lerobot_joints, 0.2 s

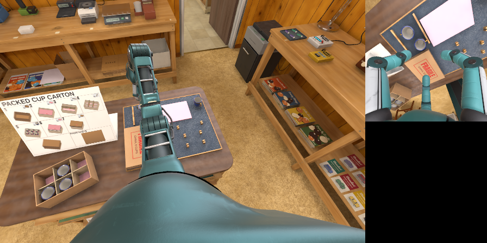R joints -2 51 72 16 -87 154, 666 40 235, 0 -5 -100, -86 -51 3, 67, tips 0 -42 153, 36 21 152, -37 21 153. Torso joints 631. Base. Camera 99 -16 793, 54 -12 -83, -23 -97 0
{"j1.pos": -1.7, "j2.pos": 50.6, "j3.pos": 72.0, "j4.pos": 15.7, "j5.pos": -87.2, "j6.pos": 154.5, "grip.pos": 46, "thumb_x.pos": 0.0, "thumb_y.pos": -41.9, "thumb_z.pos": 152.6, "index_x.pos": 35.9, "index_y.pos": 20.7, "index_z.pos": 152.0, "middle_x.pos": -36.7, "middle_y.pos": 21.2, "middle_z.pos": 152.5, "t1.pos": 631.1, "forward.pos": 0.0, "left.pos": 0.0, "turn_left.pos": 0.0}

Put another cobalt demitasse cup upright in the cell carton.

{"j1.pos": -1.7, "j2.pos": 50.8, "j3.pos": 72.2, "j4.pos": 15.7, "j5.pos": -87.5, "j6.pos": 154.6, "grip.pos": 46, "thumb_x.pos": 0.0, "thumb_y.pos": -42.1, "thumb_z.pos": 152.6, "index_x.pos": 36.2, "index_y.pos": 20.7, "index_z.pos": 152.0, "middle_x.pos": -36.4, "middle_y.pos": 21.1, "middle_z.pos": 152.5, "t1.pos": 605.6, "forward.pos": 0.0, "left.pos": 0.0, "turn_left.pos": 0.0}
